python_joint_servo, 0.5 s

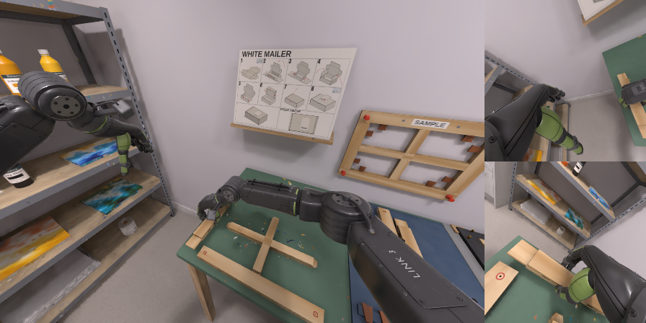R joints 80 1 -96 66 84 -42 -1, 520 151 48, 0 0 -100, 40 92 0, 35, tips 15 22 124, 24 72 125, 6 72 125, -10 42 56, -22 42 51. L joints 94 64 -61 103 76 -91 35, 502 331 337, 1 0 -100, -100 0 -1, 96, tips 15 12 123, 21 -106 124, 4 -106 125, -13 -107 122, -28 -104 102. Torso joints 400. Base. Camera 113 7 589, 84 4 -54, 5 -100 0
right.servo_j([1.388, 0.025, -1.681, 1.148, 1.463, -0.741, -0.017])
right.gripper.move(0.035)
right.move_thumb(0.015, 0.022, 0.124)
right.move_index(0.024, 0.072, 0.125)
right.move_middle(0.006, 0.072, 0.125)
right.move_ring(-0.010, 0.042, 0.056)
right.move_little(-0.022, 0.042, 0.051)
left.servo_j([1.640, 1.113, -1.065, 1.792, 1.322, -1.593, 0.609])
left.gripper.move(0.096)
left.move_thumb(0.015, 0.012, 0.123)
left.move_index(0.021, -0.106, 0.124)
left.move_middle(0.004, -0.106, 0.125)
left.move_ring(-0.013, -0.107, 0.122)
left.move_little(-0.028, -0.104, 0.102)
torso.move(0.400)
base.move(0.000, 0.000, 0.000)

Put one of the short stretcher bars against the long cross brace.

right.servo_j([1.383, 0.034, -1.682, 1.153, 1.460, -0.737, -0.022])
right.gripper.move(0.020)
right.move_thumb(0.017, 0.043, 0.119)
right.move_index(0.023, 0.061, 0.123)
right.move_middle(0.006, 0.063, 0.122)
right.move_ring(-0.010, 0.042, 0.057)
